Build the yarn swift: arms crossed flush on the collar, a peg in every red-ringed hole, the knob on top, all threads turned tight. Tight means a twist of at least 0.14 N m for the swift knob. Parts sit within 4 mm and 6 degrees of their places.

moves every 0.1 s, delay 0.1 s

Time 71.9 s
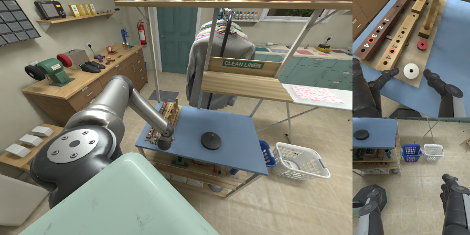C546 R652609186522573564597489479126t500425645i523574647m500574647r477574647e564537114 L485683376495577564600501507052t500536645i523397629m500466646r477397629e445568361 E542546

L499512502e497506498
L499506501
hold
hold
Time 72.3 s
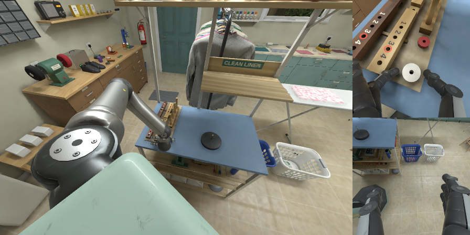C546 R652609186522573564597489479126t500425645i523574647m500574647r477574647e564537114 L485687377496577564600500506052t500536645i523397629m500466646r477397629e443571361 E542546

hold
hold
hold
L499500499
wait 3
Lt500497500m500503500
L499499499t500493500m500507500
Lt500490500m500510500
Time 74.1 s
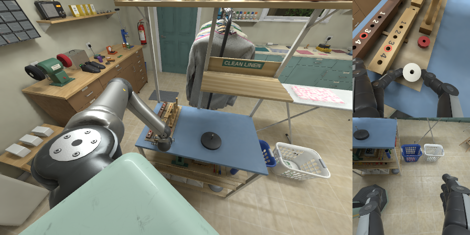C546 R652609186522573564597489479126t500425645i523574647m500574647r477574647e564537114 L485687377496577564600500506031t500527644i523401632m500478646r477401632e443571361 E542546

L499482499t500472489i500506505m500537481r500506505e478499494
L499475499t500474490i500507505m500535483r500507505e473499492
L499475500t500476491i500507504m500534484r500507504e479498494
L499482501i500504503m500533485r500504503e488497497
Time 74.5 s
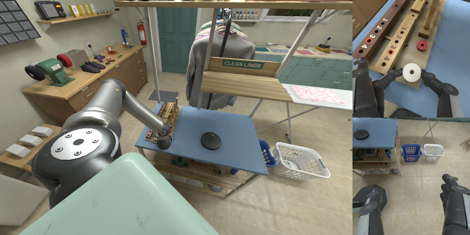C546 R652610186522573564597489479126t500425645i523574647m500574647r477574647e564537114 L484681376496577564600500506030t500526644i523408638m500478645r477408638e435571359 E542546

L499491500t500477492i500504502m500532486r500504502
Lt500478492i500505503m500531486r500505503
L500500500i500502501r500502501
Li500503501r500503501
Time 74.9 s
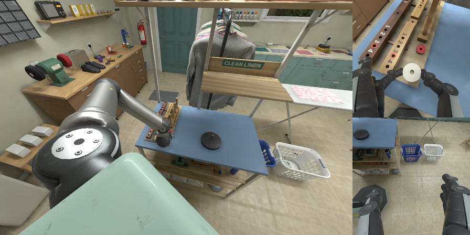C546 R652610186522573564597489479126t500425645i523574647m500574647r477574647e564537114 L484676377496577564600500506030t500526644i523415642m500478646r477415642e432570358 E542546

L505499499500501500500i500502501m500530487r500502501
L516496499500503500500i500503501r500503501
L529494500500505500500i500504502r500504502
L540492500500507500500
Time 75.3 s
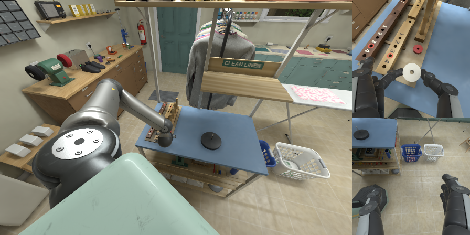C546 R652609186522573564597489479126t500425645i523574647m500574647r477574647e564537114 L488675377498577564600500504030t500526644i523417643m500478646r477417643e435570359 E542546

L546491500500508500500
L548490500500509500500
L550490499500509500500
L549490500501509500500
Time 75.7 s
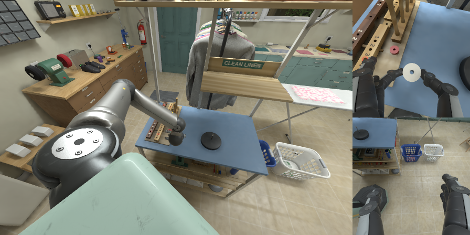C546 R652610186522573564597489479126t500425645i523574647m500574647r477574647e564537114 L508672377505577564600500492030t500526644i523421645m500478646r477421645e448572361 E542546

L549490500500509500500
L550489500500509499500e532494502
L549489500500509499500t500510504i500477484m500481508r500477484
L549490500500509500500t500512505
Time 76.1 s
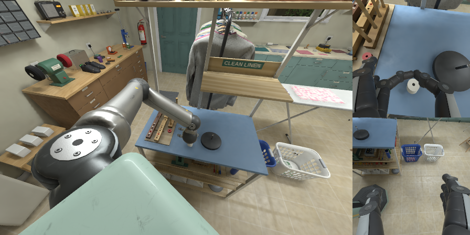C546 R651610186522573564597489479126t500425645i523574647m500574647r477574647e564537114 L530668376514577563598500478000t500512640i523421645m500499638r477421645e463571363 E542546

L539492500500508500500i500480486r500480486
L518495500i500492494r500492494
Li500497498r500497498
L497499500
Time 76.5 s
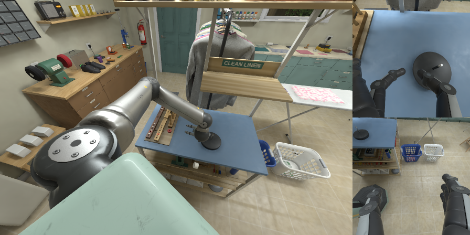C546 R651610186522573564597489479126t500425645i523574647m500574647r477574647e563537114 L546665376520577561595501468026t500522644i523398630m500479646r477398630e472570362 E542546

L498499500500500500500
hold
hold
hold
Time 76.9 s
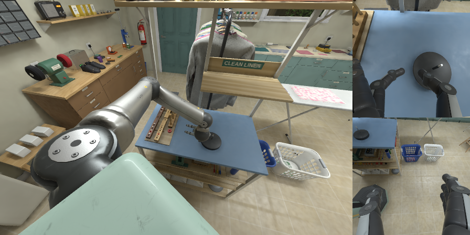C546 R651610186522573564597489479126t500425645i523574647m500574647r477574647e564537114 L547665376520577561595500468028t500523645i523397629m500478647r477397629e473570362 E542546

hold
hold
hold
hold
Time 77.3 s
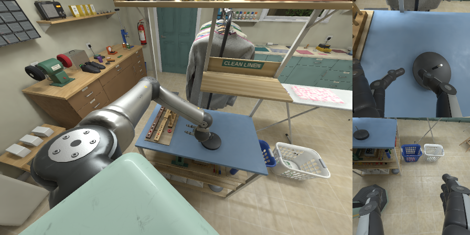C546 R651610186522573564597489479126t500425645i523574647m500574647r477574647e563537114 L546665376520577561595501468028t500523645i523397629m500478647r477397629e473570362 E542546

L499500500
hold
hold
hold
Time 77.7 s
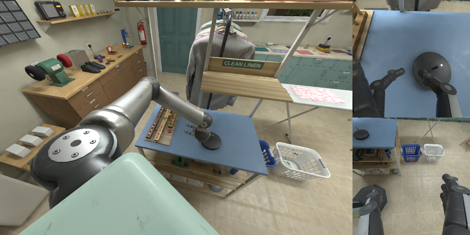C546 R651610186522573564597489479126t500425645i523574647m500574647r477574647e563537114 L547665376520577561595500468028t500523645i523397629m500478647r477397629e473570362 E542546

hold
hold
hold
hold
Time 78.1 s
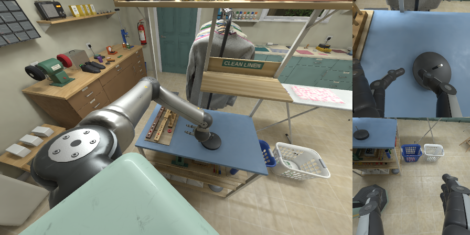C546 R651610186522573564597489479126t500425645i523574647m500574647r477574647e563537114 L547665376520577561595500468028t500523645i523397629m500478647r477397629e473570362 E542546

hold
L500499491497501499500t500501500m500499500
L502499481494502498500t500505500m500495500
L503499472491502496500t500508500m500492500
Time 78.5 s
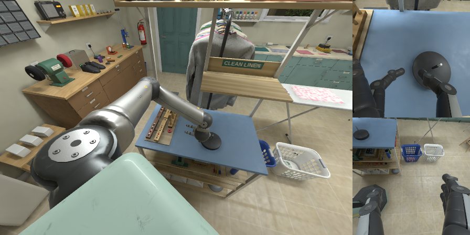C546 R651610186522573564597489479126t500425645i523574647m500574647r477574647e563537114 L547665375521578559595499468028t500524645i523397629m500478647r477397629e473570362 E542546

L504499463487503495500t500511500m500489500
L502500452483503493500t500511500m500489500
L500501443479502492500
L495504441475499491500m500496500
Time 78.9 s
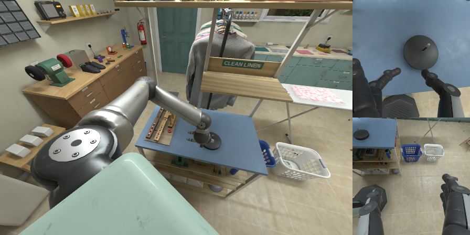C546 R651610186522573564597489479126t500425645i523574647m500574647r477574647e563537114 L549665358529586543593486465047t500533645i523397629m500468647r477397629e468570362 E542546

L490507440473496489500
L485513443471492488500
L480518448468487489500
L475525459469481489500e450518487
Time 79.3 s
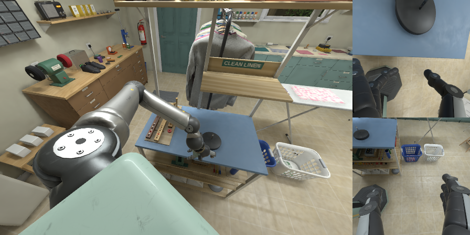C546 R651610186522573565597489479126t500425645i523574647m500574647r477574647e563537114 L546669332541591510590461482055t500537645i523397629m500464647r477397629e454576361 E542546

L470531470471477490500e450516484
L462537481473474492500
L456541492477472494500
L450542500483473495500
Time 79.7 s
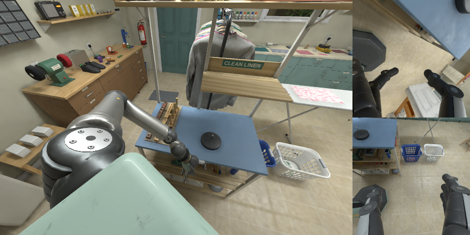C546 R652610186522573564597489479126t500425645i523574647m500574647r477574647e564537114 L534682317554583487582452531055t500537645i523397629m500464647r477397629e434583355 E542546

L447540504488476497500
L445537506491479499500
L443534505494481499500
L442531503496483500500
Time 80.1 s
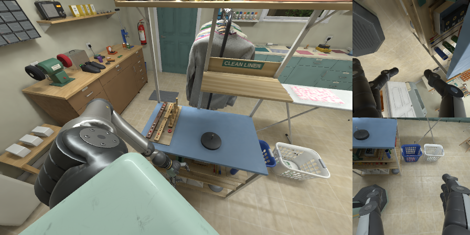C546 R652610186522573564597489479126t500425645i523574647m500574647r477574647e564537114 L513699319561579491562459568055t500537645i523397629m500464647r477397629e420587347 E542546

L442527502497485500500
L442523500498487500500
L440520497498488501500
L440516496499489500500e490504490
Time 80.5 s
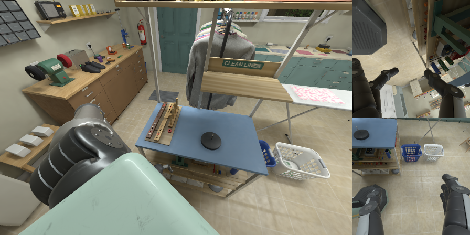C546 R652610186522573564597489479126t500425645i523574647m500574647r477574647e564537114 L487711320562578501544464582055t500537645i523397629m500464647r477397629e412588340 E542546

L439514493499491500500
L441511490499492500500
L439508486498493500500
L440504482498494500500
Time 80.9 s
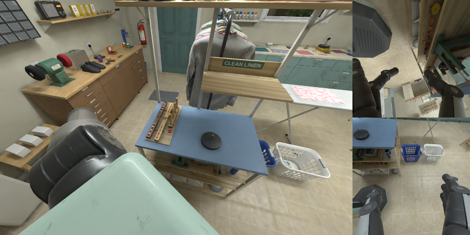C546 R652609186522573564597489479126t500425645i523574647m500574647r477574647e564537114 L461718317561579508532466589055t500537645i523397629m500464647r477397629e407590335 E542546

L442501479498495499500
L442498474497496499500
L443495470495497499500
L448493467494498498500
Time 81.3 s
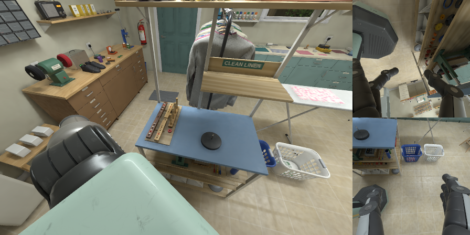C546 R652609186522573564597489479126t500425645i523574647m500574647r477574647e564537114 L435719308561579509525470592055t500537645i523397629m500464647r477397629e402593328 E542546

L453491464494498498500
L456488461493498498500
L457486458491499498500e485504470
L460484455490499498500e481498466
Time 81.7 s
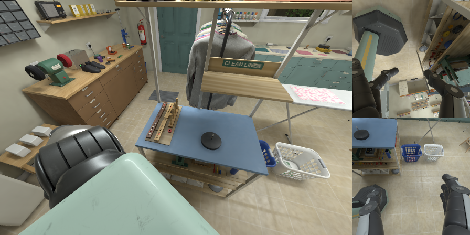C546 R652609186522573564597489479126t500425645i523574647m500574647r477574647e565537114 L413715292563578504521479595055t500537645i523397629m500464647r477397629e397597318 E542546

L463483455490498499500e479493465
L469485460490498499500e483491469
L475486466491498499500e487492474
L483489475494499500500e491494482
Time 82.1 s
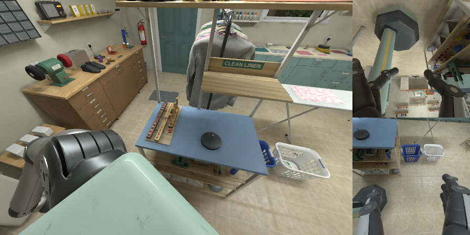C546 R652610186522573565597489479126t500425645i523574647m500574647r477574647e565537115 L397708273565576493518493598055t500537645i523397629m500464647r477397629e389595303 E542546

L490493484496499500500
L495496493
hold
hold
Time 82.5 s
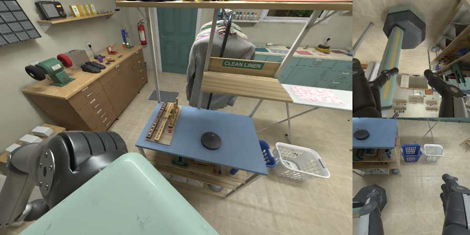C546 R652610186522573565597489479126t500425645i523574647m500574647r477574647e565537115 L391704265565575490516500599055t500537645i523397629m500464647r477397629e386593297 E542546

hold
hold
hold
L501500501
hold
L501500501
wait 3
R501502501 L501501501
R501505501e500505500 L501504501e500503502
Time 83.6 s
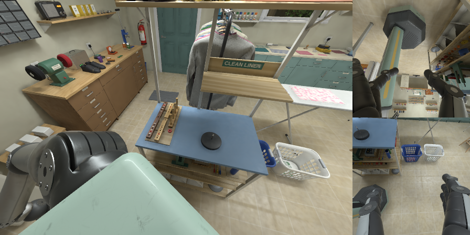C546 R652610186522573565597489479126t500425645i523574647m500574647r477574647e565537114 L391704265565575490516500599055t500537645i523397629m500464647r477397629e386593298 E542546

R501508501e500509500 L500508501e500507502
R500510501e499511500 L500510500e500511501
R500513501e499514500 L500513501e500514501
R500517501e500517500 L500517501e500517501
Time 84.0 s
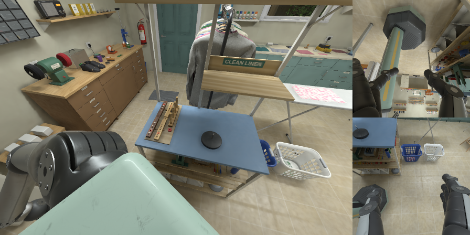C546 R652610186522573565597489479126t500425645i523574647m500574647r477574647e565537114 L391704265565575489516500599055t500537645i523397629m500464647r477397629e386593298 E542546

R501520501e500521500 L500520501e500520501
R501522501e500523500 L501522501e501522501
R501525500e501524500 L501525501e501524499
R500528500e501524500 L500527500e501526496
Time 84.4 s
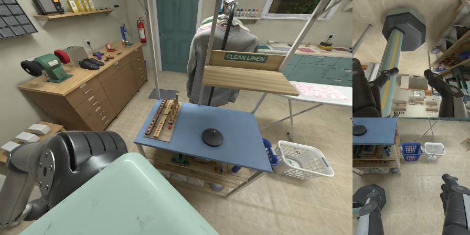C546 R652609186522573565597489479126t500425645i523574647m500574647r477574647e565537115 L391704265565575489516500599055t500537645i523397629m500464647r477397629e386593298 E542546

R500528501e501524500 L500527500e501526496
R501524501e501523500 L500525500e501524499
R501521501e500522500 L500522500e500522501
R500522501e500523500 L500522501e500522501
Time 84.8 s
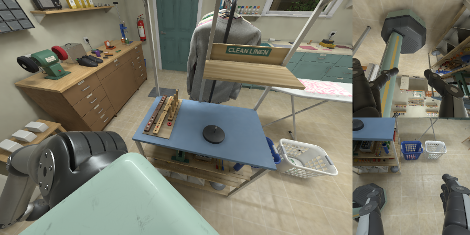C546 R652611186522573565597489479126t500425645i523574647m500574647r477574647e565538115 L391706265565575489516500599055t500537645i523397629m500464647r477397629e386594296 E542546

R500522501e500522500 L500522501e500521501
R500522501e500522500 L500521500e500521501
R500522501e500522500 L500521500e500522501
R501522501e500523500 L501522501e501522501
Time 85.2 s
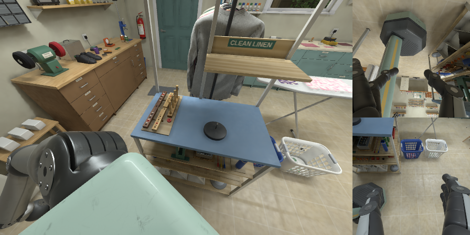C546 R652611186522573565597489479126t500425645i523574647m500574647r477574647e565537114 L391706265565575489516500599055t500537645i523397629m500464647r477397629e386594296 E542546

R501523500e500523500 L501523501e501523501
R501523500e500522500 L500523500e501522500
R500521501e500522500 L500521500e500521501
R500521501e500522500 L500521500e500521502
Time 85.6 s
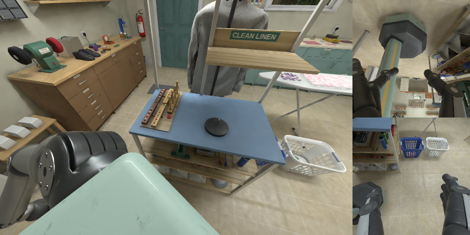C546 R652611186522573565597489479126t500425645i523574647m500574647r477574647e565538114 L391706265565575489516500599055t500537645i523397629m500464647r477397629e386594296 E542546

R500522501e500522500 L500522501e501522501
R501523501e500523500 L500523501e501523500
R501523501e500523500 L500523500e501523500
R500521500e500522500 L501521500e500521501
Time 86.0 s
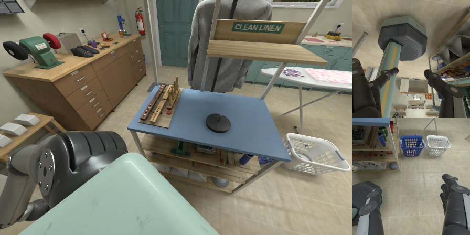C546 R652611186522573565597489479126t500425645i523574647m500574647r477574647e565538114 L391706265565575489516500599055t500537645i523397629m500464647r477397629e386594296 E542546

R500521500e500522500 L500521501e500521501
R500522501e500522500 L500522501e500522501
R501523501e501523500 L500522500e500522501
R501522501e500523500 L500522500e500522501
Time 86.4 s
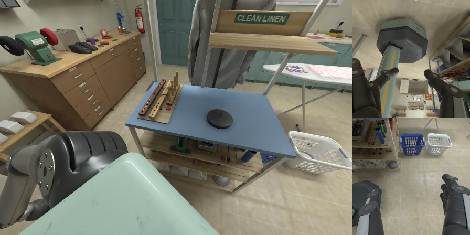C546 R652611186522573565597489479126t500425645i523574647m500574647r477574647e565538114 L391706265565575489516500599055t500537645i523397629m500464647r477397629e386594296 E542546

R500523501e500523500 L500523500e501523500
R500523501e500522500 L501522500e501522501
R500523500e500522500 L500522501e500522501
R501521500e500522500 L500521501e500521501
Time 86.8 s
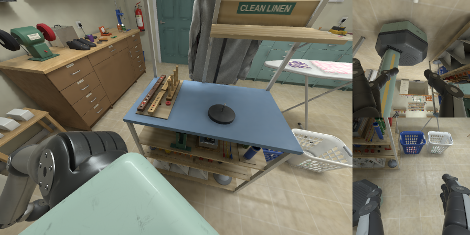C546 R652611186522573565597489479126t500425645i523574647m500574647r477574647e565538114 L391706265565575489516500599055t500537645i523397629m500464647r477397629e386594296 E542546

R501522501e500523500 L500523500e500522500
R500522501e500522500 L500522500e500522501
R500523501e500523500 L500523500e501523500
R500522500e500523500 L500522501e501522501
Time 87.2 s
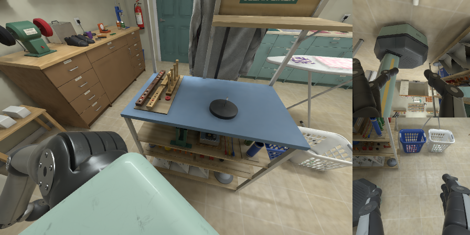C546 R652611186522573565597489479126t500425645i523574647m500574647r477574647e565538114 L391706265565575489516500599055t500537645i523397629m500464647r477397629e386594296 E542546

R501522501e500522500 L500522500e500522501
R501521501e500522500 L500521500e500521502
R500519501e499522500 L501519500e500520504
R500516500e498520500 L500516501e500518506
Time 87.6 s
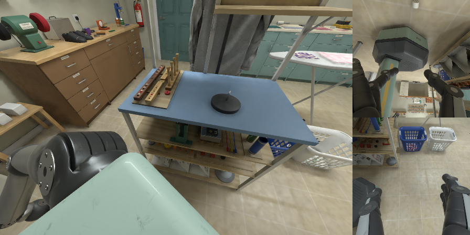C546 R652611186522573565597489479126t500425645i523574647m500574647r477574647e565538114 L391706265565575489516500599055t500537645i523397629m500464647r477397629e386594297 E542546

R500512500e499515500 L500512501e500514503
R500510501e500510500 L500509500e500509501
R501507501e501506500 L500507500e501506499
R501504500e501504500
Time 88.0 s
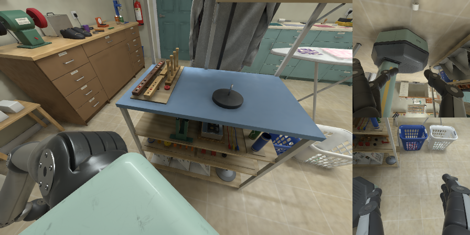C546 R652609186522573565597489479126t500425645i523574647m500574647r477574647e565537114 L391704265565575489516500599055t500537645i523397629m500464647r477397629e386593298 E542546

hold
R500501501
hold
hold
hold
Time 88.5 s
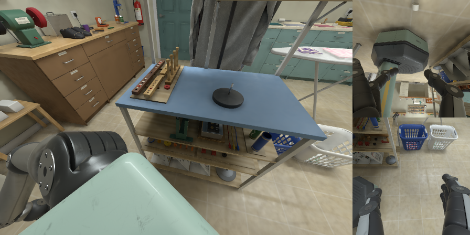C546 R652609186522573565597489479126t500425645i523574647m500574647r477574647e565537114 L391704265565575489516500599055t500537645i523397629m500464647r477397629e386593298 E542546

R500502500 L500502500
R500505500e500504500 L500505500e500504501
R501508501e500509500 L501508500e500508501
R501512501e500513500 L501511501e501512502
R501516501e500516500 L500515501e501516501
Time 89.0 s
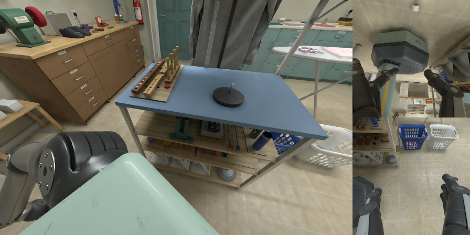C546 R652609186522573564597489479126t500425645i523574647m500574647r477574647e565537114 L391704265565575489516500599055t500537645i523397629m500464647r477397629e386593298 E542546

R500520500e500520500 L500520501e500520501
R500522500e500522500 L500523500e500522500
R500525500e501523500 L500525500e501524498
R500527501e501524500 L500527500e501525496
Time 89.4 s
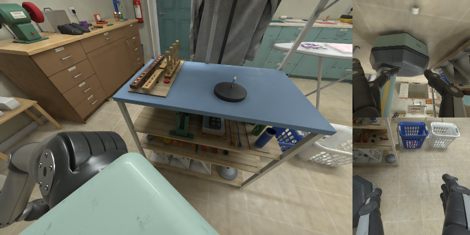C546 R652610186522573565597489479126t500425645i523574647m500574647r477574647e565537114 L391704265565575489516500599055t500537645i523397629m500464647r477397629e386593298 E542546

R501526501e501524500 L500526500e501524497
R501523501e501523500 L500523500e501523499
R500522500e500521500 L500521500e501521501
R500522500e500521500 L500521500e500521501
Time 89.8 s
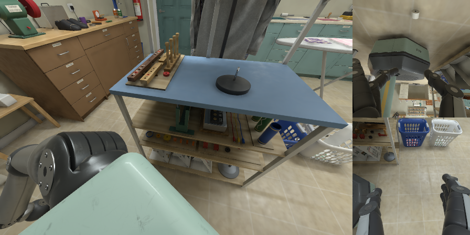C546 R652611186522573565597489479126t500425645i523574647m500574647r477574647e565538114 L391706265565575489516500599055t500537645i523397629m500464647r477397629e386594296 E542546

R500521501e500522500 L500521500e500521501
R500521501e500522500 L500522501e501522501
R500522501e500522500 L500523501e501522501
R500523500e500523500 L500522500e500522501
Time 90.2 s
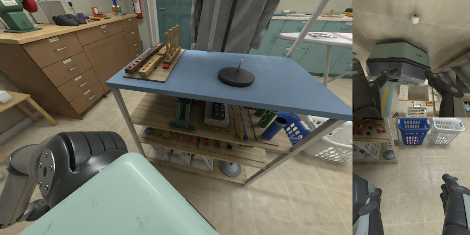C546 R652611186522573565597489479126t500425645i523574647m500574647r477574647e565538114 L391706265565575489516500599055t500537645i523397629m500464647r477397629e386594296 E542546

R500523500e500523500 L500522500e500522500
R501523500e500523500 L500523500e501523500
R501522500e500522500 L500523500e501523500
R500522501e500522500 L500522500e500522501
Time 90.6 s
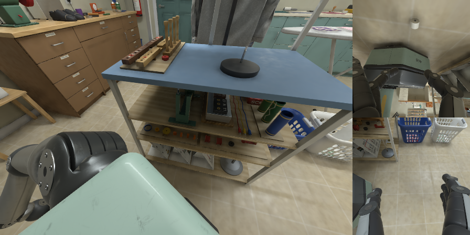C546 R652611186522573565597489479126t500425645i523574647m500574647r477574647e565538114 L391706265565575489516500599055t500537645i523397629m500464647r477397629e386594296 E542546

R500522501e500523500 L500522500e500522501
R500522500e500523500 L500522500e500522501
R500522500e500522500 L500521500e500521502
R500523501e500522500 L500522500e500522501
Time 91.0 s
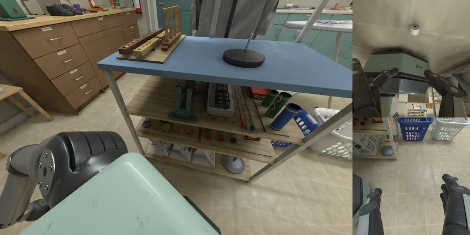C546 R652611186522573565597489479126t500425645i523574647m500574647r477574647e565538114 L391706265565575489516500599055t500537645i523397629m500464647r477397629e386594296 E542546

R500523501e501523500 L500523500e501523500
R501523500e500523500 L500523500e501523500
R501521500e500522500 L500521500e500521502
R500521501e500522500 L500521500e500521502
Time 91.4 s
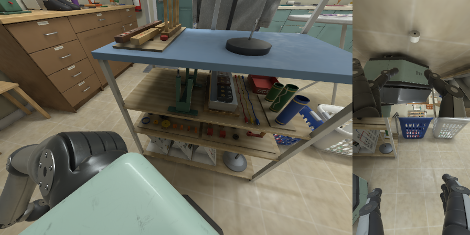C546 R652611186522573565597489479126t500425645i523574647m500574647r477574647e565538114 L391706265565575489516500599055t500537645i523397629m500464647r477397629e386594296 E542546

R500522501e500522500 L500522501e500522501
R500522500e500523500 L500522500e501522501
R500520500e499522500 L500520500e500521502
R500517500e499521500 L500517500e500518505
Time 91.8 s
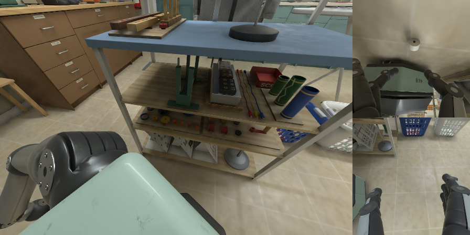C546 R652611186522573565597489479126t500425645i523574647m500574647r477574647e565537114 L391706265565575489516500599055t500537645i523397629m500464647r477397629e386594297 E542546

R500513500e499517500 L500513500e500514504
R501509500e500511500 L500509500e501510501
R501506501e501505500 L500505500e500504499
Le500501499
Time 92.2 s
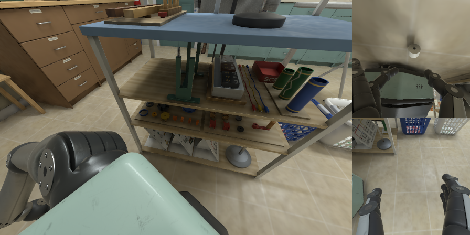C546 R652609186522573565597489479126t500425645i523574647m500574647r477574647e565537114 L391704265565575489516500599055t500537645i523397629m500464647r477397629e386593298 E542546

hold
L500501501
hold
R500500500
